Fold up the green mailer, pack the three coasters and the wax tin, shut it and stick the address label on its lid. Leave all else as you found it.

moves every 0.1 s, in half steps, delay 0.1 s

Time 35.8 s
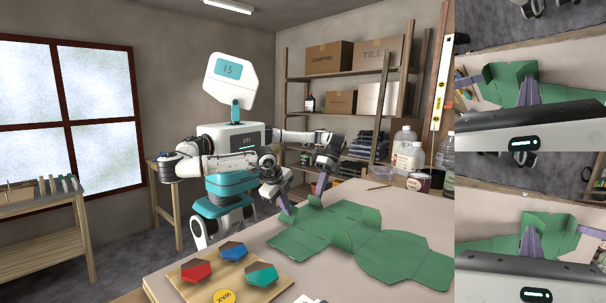C513 R555608458536589529569454555000e453554435 L589609485464589471569546555000e629559579

R521532516496500506500 L479530484e492508470
R510518506 L489520492502500499500
R490484494 L508484507
R476442483498500501500 L524444517501500497500
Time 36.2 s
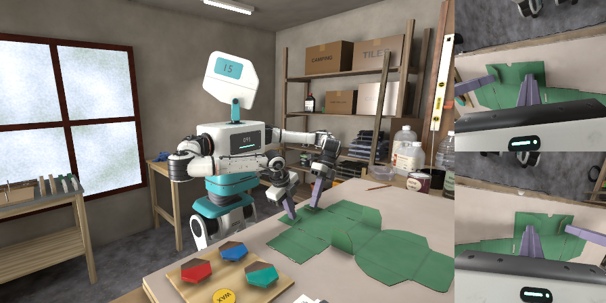C513 R558614461533591527571458556000e462553435 L585614482467591474571542556000e627559571

R464416473490500512500 L536418527507500488500
R460418468482500522500 L542418531516500479500
R457450448484500521500 L561448528519500480500
R454484429488500517500 L581482525514500484500
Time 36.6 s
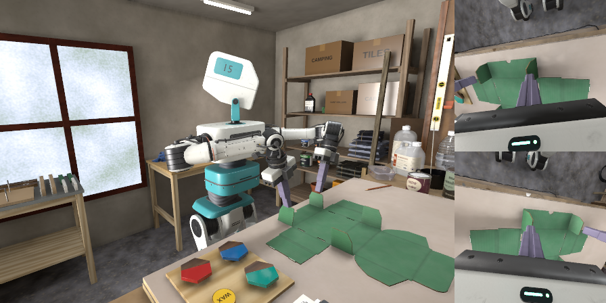C513 R551597454524595518575470559000e460545435 L593597488477595481575530559000e628551572

R453500418490500516500 L590500525511500486500e501484511
R456502419489500514500e490492503 L590504525511500486500e500486509
R461512416491500513500e496494502 L590512516509500487500e499492498
R469524413490500512500e506500499 L592522506509500487500
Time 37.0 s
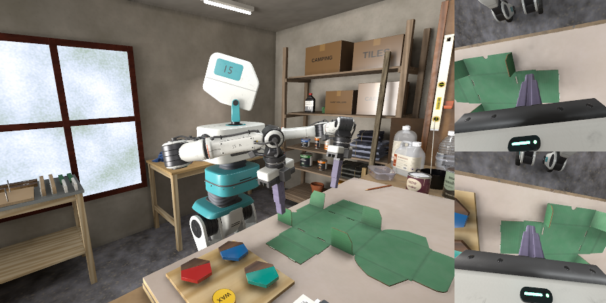C513 R541597437514598511577483561000e458543436 L613597493487599489577517561000e628547573

R474530410490500512500e511502499 L592530502509500487500
R475530412488500512500e515504499 L590530503509500487500
R473528413488500512500 L591530504509500487500
R474528419490500512500 L586526503510500488500
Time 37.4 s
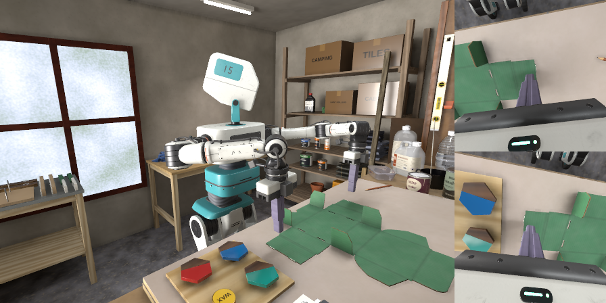C513 R535603417504600504578494562000e460543436 L633603494495600497578506562000e627547571

R484518450495500507500 L554516500505500493500
R496506482 L518506500
hold
L498500501499500498500
